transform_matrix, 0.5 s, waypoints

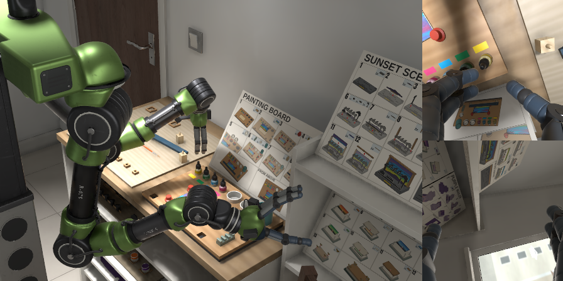R 397 -550 1130, 68 -69 24, -17 17 97, 126, tips 0 -75 146, 12 74 147, -12 74 147. L 605 89 941, -3 -7 -100, 50 86 -8, 34, tips 0 26 145, 12 -25 147, -12 -25 147. Base. Camera -433 -1213 1952, 55 66 -51, 77 -64 1
right matrix: 0.715 -0.171 0.678 0.397 0.699 0.173 -0.694 -0.550 0.001 0.970 0.243 1.130; gripper: 0.126; thumb: 0.000 -0.075 0.146; index: 0.012 0.074 0.147; middle: -0.012 0.074 0.147
left matrix: -0.863 0.504 -0.032 0.605 0.505 0.860 -0.073 0.089 -0.009 -0.079 -0.997 0.941; gripper: 0.034; thumb: 0.000 0.026 0.145; index: 0.012 -0.025 0.147; middle: -0.012 -0.025 0.147
base: 0.000 0.000 0.000

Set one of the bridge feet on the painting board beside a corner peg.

right matrix: 0.716 -0.170 0.677 0.398 0.698 0.172 -0.695 -0.549 0.002 0.970 0.242 1.130
left matrix: -0.978 0.209 -0.015 0.610 0.209 0.974 -0.086 0.186 -0.003 -0.087 -0.996 0.901
